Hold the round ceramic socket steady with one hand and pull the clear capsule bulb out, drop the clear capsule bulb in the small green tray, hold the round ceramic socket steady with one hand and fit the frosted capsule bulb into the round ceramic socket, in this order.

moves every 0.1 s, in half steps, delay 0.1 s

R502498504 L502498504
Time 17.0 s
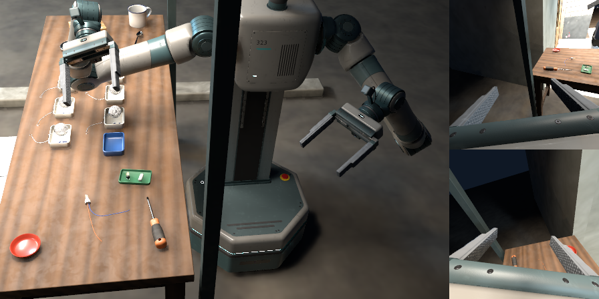C542 R425693505519538410407537496128e393741603 L576725492427541444440501580128e671760564

R502494504 L502494504
R502484504e500486500 L502484504e499488498
R503470501e500472500 L503470501e500474500
R504454503e500456500 L503456501e498458501
R504442503e499444498 L501442502e499446498
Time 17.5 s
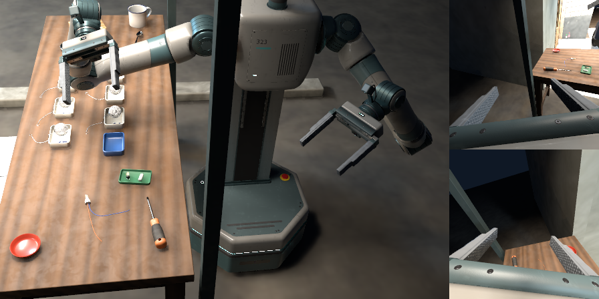C542 R425692505519538410407538496128e393739603 L576723492427541444440501580128e671758563

R502432504e496436497 L502434504e499438494
R502434504e496436497 L502436504e499440494
R501440502e497442499 L502442504e498446496
R502446504e500448500 L501448502e498450501
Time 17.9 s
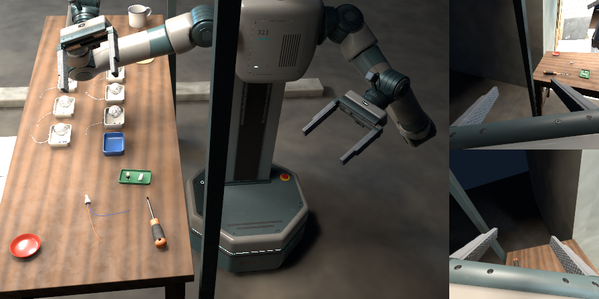C542 R425682505519538410407538496128e393730603 L576713492427541444440501580128e671748563

R502444504e500446500 L501444502e498448501
R502442504e500446500 L502444504e498446501
R502442504e500444500 L504444503e500446500
R504444503e500446500 L504446503e500448500
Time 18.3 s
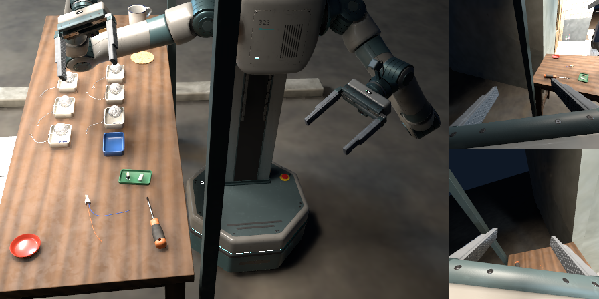C542 R425672505519538410407538496128e393720603 L576704492427541444440501580128e671739563

R504446503e500448500 L503446501e500450500
R504446503e500448500 L501446502e497448499
R502444504e500446500 L502444504e498448501
R502442504e500444500 L502444504e498446501
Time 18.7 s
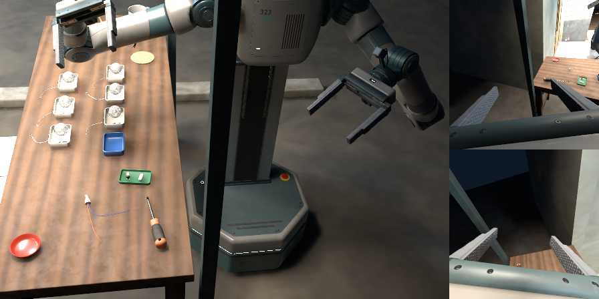C542 R425663505519538410407538496128e393711603 L576695492427541444440501580128e671731563

R502446504e501448502 L502448504e499448503
R502456504e504458503 L502458504e501456506
R501472502 L502472504
hold
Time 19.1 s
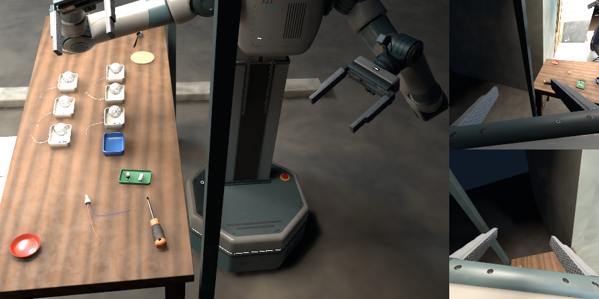C542 R425655505519538410407538496128e393703603 L576687492427541444440501580128e671722563

hold
hold
hold
hold
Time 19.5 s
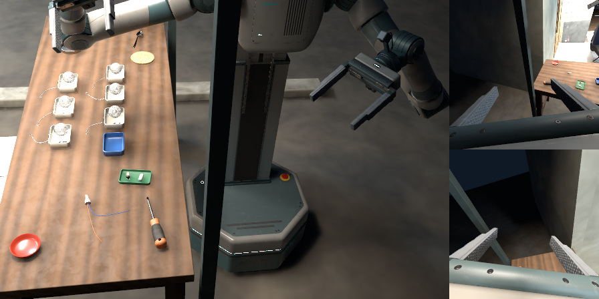C542 R424654505519538410407538496128e393701603 L576685492427541444440501580128e671720564

R503508505501500502460
R500522504502498504460
R495550504503494505460
R491576504504492509460
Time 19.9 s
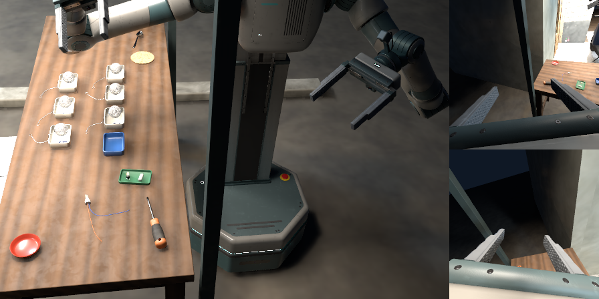C542 R424656505519539410407537496087e394703603 L576685492427541444440501580128e671720564

R487602506506490513460
R486618507507488514479
R484626508508488516500e535580541
R484630508510488515500e537574545
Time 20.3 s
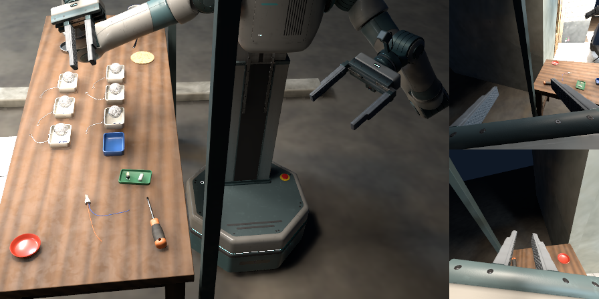C542 R422673506522543412405530491036e398715606 L576685492427541444440501580128e671720564

R484630508510488515500e536566547
R484630508510488515500
R484630508510488515500
R483630506510488515500
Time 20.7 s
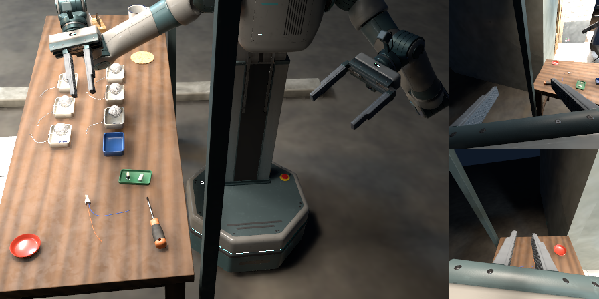C542 R419695506524550417404522486036e404727614 L576685492427541444440501580128e671720564

R483630506510488515500
R484630508508486516500
R482628509508488516500
R484630508508488516500
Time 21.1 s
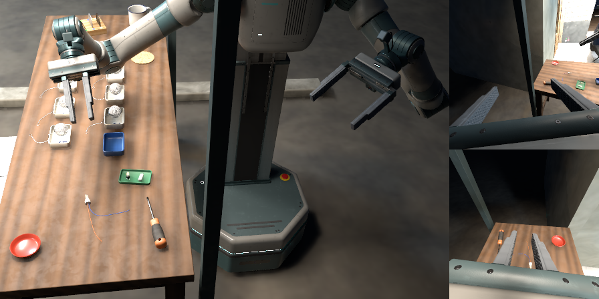C542 R416718507525556421403514479036e410736622 L576685492427541444440501580128e671720564

R483628506510488515500
R483630506510488515500
R483630506510488515500
R483630506508488516500
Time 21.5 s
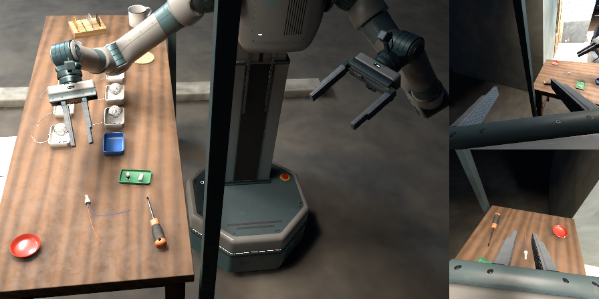C542 R413740508526562426404507473036e415741627 L576685492427541444440501580128e671720564

R487630502507490514500
R491626495506492513500e527526501
R498616487504494509500e529528491
R504600480e527528483
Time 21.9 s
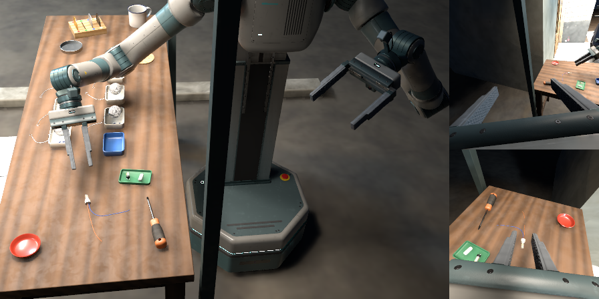C542 R410762507525567430406501467036e419744630 L576685492427541444440501580128e671720564

R507572481e521522483
R507548486
R504522494
hold
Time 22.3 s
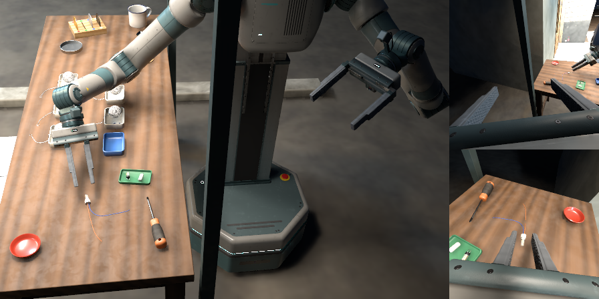C542 R411775504525568431406500466036e423749628 L576685492428541444440501580128e671720564

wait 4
R502496504
R502494504
hold
R504494503
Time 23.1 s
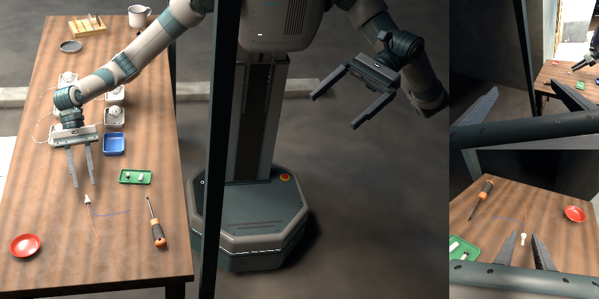C542 R411776504525568431406500466036e424749628 L576685492427541444440501580128e671720564

hold
hold
hold
R500506500500500500490
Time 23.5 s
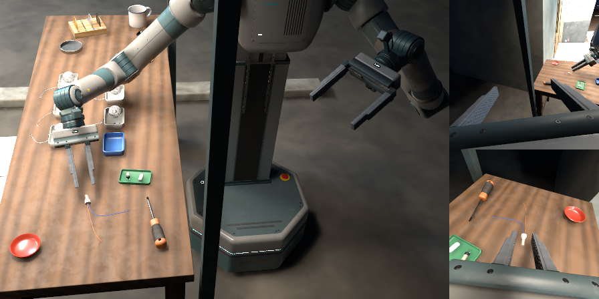C542 R411775504525568431406500466036e424749628 L576685492427541444440501580128e671720564

R500518500
R502532495
R504540494
R505540491
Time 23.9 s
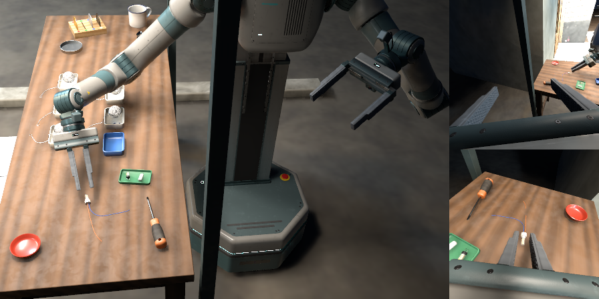C542 R411779503525568431406500466026e424749628 L576685492427541444440501580128e671720564

R506534493
R504522494
R503514496
hold
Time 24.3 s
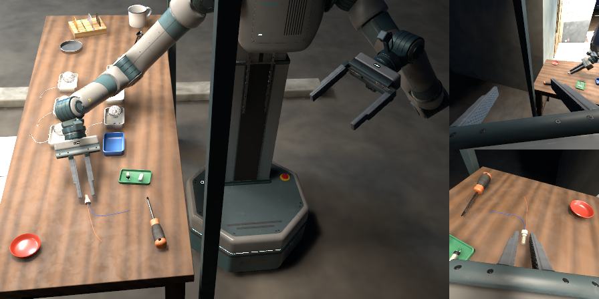C542 R412785502525568431406500466026e426751627 L576685492427541444440501580128e671720564

hold
hold
hold
R501498502499500498474
hold
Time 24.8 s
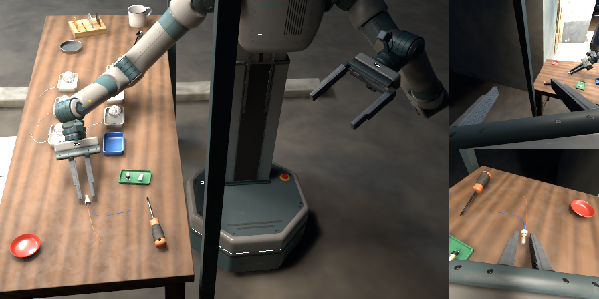C542 R412786502525568431406500466026e427751626 L576685492427541444440501580128e671720564

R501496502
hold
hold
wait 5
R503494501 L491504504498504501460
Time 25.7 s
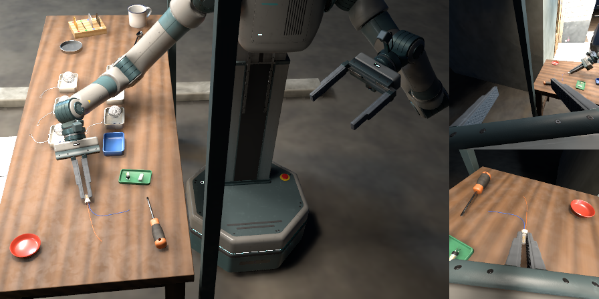C542 R412786502526568431406501466011e427751626 L576685492427541444440501580128e671720564

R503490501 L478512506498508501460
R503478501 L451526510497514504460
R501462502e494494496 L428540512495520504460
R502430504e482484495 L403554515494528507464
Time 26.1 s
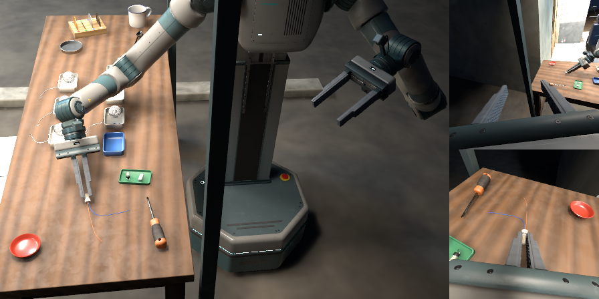C542 R412784501525568431406501466011e426751626 L571688493424539448444502583066e670722563

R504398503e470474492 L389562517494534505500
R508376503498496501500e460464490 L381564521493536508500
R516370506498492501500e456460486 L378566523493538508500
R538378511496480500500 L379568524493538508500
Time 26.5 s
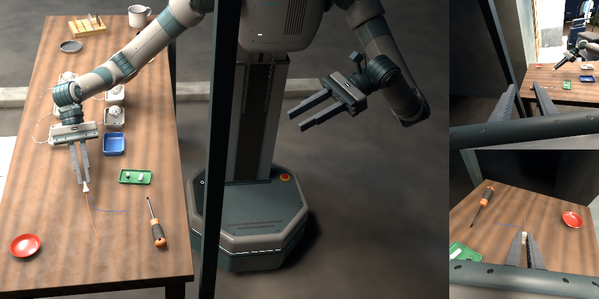C542 R412768502525567431406500466011e422748626 L552698495414535462460503592044e660730563

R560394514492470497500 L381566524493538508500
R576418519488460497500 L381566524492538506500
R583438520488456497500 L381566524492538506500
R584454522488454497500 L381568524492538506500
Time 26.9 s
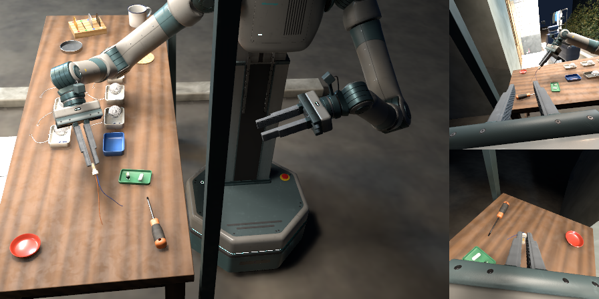C542 R422751504537564433413499450011e416742624 L531710499407530481482506598044e646736562

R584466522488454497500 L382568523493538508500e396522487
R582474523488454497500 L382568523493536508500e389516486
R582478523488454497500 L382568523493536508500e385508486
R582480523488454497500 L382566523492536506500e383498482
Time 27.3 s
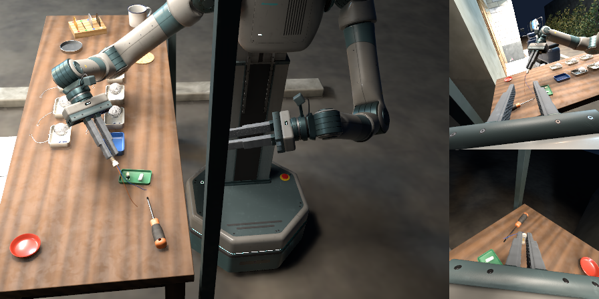C542 R435746507555559441429495430011e415741623 L511722502403525501504509599044e630740559

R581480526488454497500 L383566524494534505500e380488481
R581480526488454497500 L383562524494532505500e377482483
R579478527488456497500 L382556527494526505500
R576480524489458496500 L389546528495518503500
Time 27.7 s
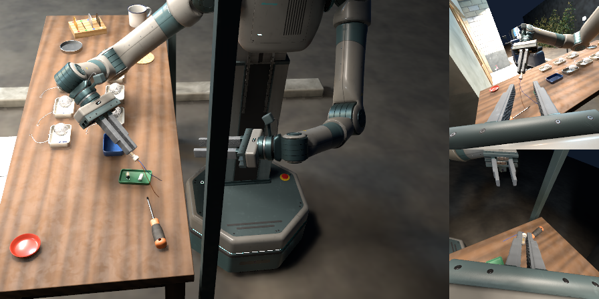C542 R449743511570555453450490414011e415741619 L491733506405522520524514596044e610739557

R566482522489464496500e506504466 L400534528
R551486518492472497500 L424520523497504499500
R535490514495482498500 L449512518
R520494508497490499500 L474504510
